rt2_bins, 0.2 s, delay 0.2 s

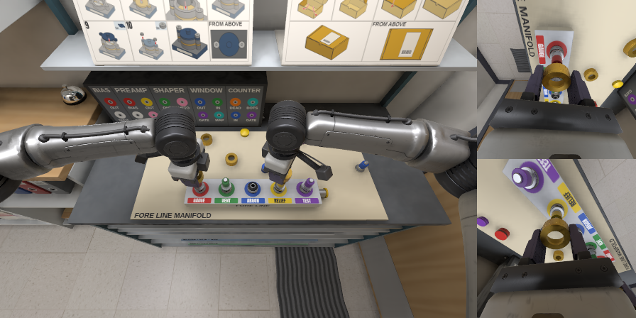R 465 -114 150, -6 -12 -99, -86 50 -1, 42. L 455 118 150, 0 0 -100, 99 -16 0, 44. Base. Head 0 59. Camera 228 0 602, 52 0 -85, 0 -100 0

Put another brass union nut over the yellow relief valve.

0 128 128 128 128 128 128 167 128 128 128 128 128 128 164 128 128 128 128 128
